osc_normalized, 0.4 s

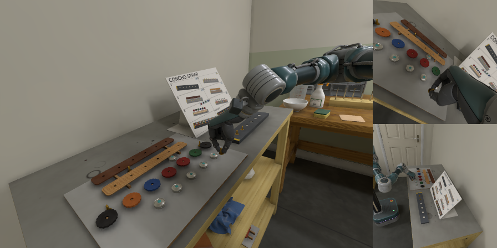R 428 -251 77, -1 0 -100, 98 -21 0, 0, tips 15 38 124, 16 56 125, 6 44 67, -10 41 60, -21 41 54. Base. Camera 283 194 352, 47 -80 -37, -88 -47 -9

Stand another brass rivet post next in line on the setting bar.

[-0.026, -0.590, 0.021, 0.022, 0.087, 0.001, 1.00, 0.000, 0.000, 0.000, 0.000, 0.000, 0.000, 0.000, 0.000, 0.000, 0.000, 0.000, 0.000, 0.000, 0.000, 0.000, 0.000, 0.000, 0.000]
